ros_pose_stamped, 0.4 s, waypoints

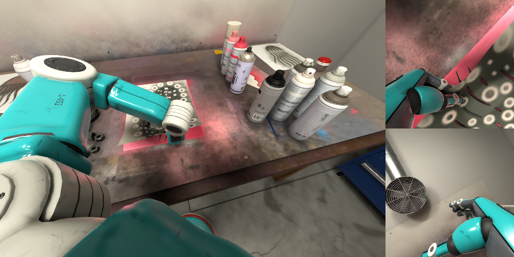R 309 86 425, 17 99 4, 95 -17 25, 63, tips 10 -8 81, 14 69 82, 3 70 83, -8 70 80, -19 69 68. L 282 238 27, 49 68 -55, 41 38 83, 0, tips 10 -25 84, 15 -33 83, 2 -30 83, -8 -29 81, -17 -30 72. Head 31 52. Camera 102 40 381, 52 31 -79, 51 -86 0
right_pose: {position: {x: 0.3087, y: 0.0855, z: 0.4250}, orientation: {x: -0.468, y: -0.511, z: -0.606, w: 0.390}}
right_gripper: {position: 0.0634}
right_thumb: {thumb_x: 0.0098, thumb_y: -0.0076, thumb_z: 0.0813}
right_index: {index_x: 0.0139, index_y: 0.0694, index_z: 0.0821}
right_middle: {middle_x: 0.0026, middle_y: 0.0698, middle_z: 0.0827}
right_ring: {ring_x: -0.0083, ring_y: 0.0701, ring_z: 0.0803}
right_little: {little_x: -0.0186, little_y: 0.0686, little_z: 0.0676}
left_pose: {position: {x: 0.2819, y: 0.2380, z: 0.0271}, orientation: {x: 0.317, y: 0.821, z: 0.460, w: 0.121}}
left_gripper: {position: 0.0000}
left_thumb: {thumb_x: 0.0103, thumb_y: -0.0251, thumb_z: 0.0835}
left_index: {index_x: 0.0150, index_y: -0.0329, index_z: 0.0829}
left_middle: {middle_x: 0.0016, middle_y: -0.0305, middle_z: 0.0830}
left_ring: {ring_x: -0.0084, ring_y: -0.0287, ring_z: 0.0808}
left_little: {little_x: -0.0173, little_y: -0.0301, little_z: 0.0722}
head: {pan: 0.533, tilt: 0.911}

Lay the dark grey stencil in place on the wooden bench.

right_pose: {position: {x: 0.3088, y: 0.0854, z: 0.4250}, orientation: {x: -0.467, y: -0.511, z: -0.606, w: 0.391}}
left_pose: {position: {x: 0.2818, y: 0.2380, z: 0.0270}, orientation: {x: 0.317, y: 0.821, z: 0.460, w: 0.121}}
left_gripper: {position: 0.0109}
left_thumb: {thumb_x: 0.0101, thumb_y: -0.0192, thumb_z: 0.0824}
left_index: {index_x: 0.0145, index_y: -0.0432, index_z: 0.0830}
left_middle: {middle_x: 0.0026, middle_y: -0.0428, middle_z: 0.0835}
left_ring: {ring_x: -0.0083, ring_y: -0.0417, ring_z: 0.0806}
left_little: {little_x: -0.0185, little_y: -0.0435, little_z: 0.0724}
head: {pan: 0.535, tilt: 0.910}
